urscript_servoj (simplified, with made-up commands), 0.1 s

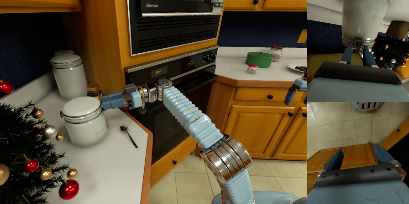R joints -22 10 2 67 -20 110 18, 424 -202 926, 0 0 -100, 0 100 0, 94. L joints -12 -14 -33 86 -110 83 82, 215 712 1043, -32 94 -9, -95 -32 0, 33. Torso joints 245. Camera -270 540 1335, 86 0 -51, 0 -100 0
right: servoj([-0.3815, 0.1755, 0.0400, 1.1726, -0.3470, 1.9222, 0.3222])
right: rq_move(0)
left: servoj([-0.2071, -0.2419, -0.5802, 1.5034, -1.9240, 1.4463, 1.4373])
left: rq_move(167)
set_torso([0.245])

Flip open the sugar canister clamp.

left: servoj([-0.2346, -0.1929, -0.5950, 1.3077, -1.7496, 1.4510, 1.2716])
